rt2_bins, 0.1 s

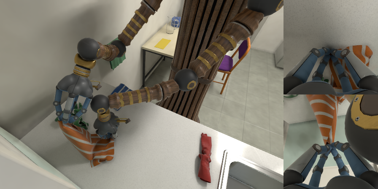R 871 -174 1214, 70 10 -70, 47 67 57, 2, tips 0 -8 178, 14 -1 180, 0 14 180, -14 -1 181. L 745 -122 930, 0 1 -100, 13 99 1, 7, tips 0 12 181, 14 0 180, 1 -14 180, -14 -2 180. Camera 936 250 1701, -53 -40 -75, -61 79 0

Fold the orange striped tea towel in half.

0 128 128 128 128 128 128 255 128 128 128 128 128 128 128 128 128 128 128 128 129 128 128 128 128 128 255 128 128 128 127 128 128 128 130 128 128 128 128
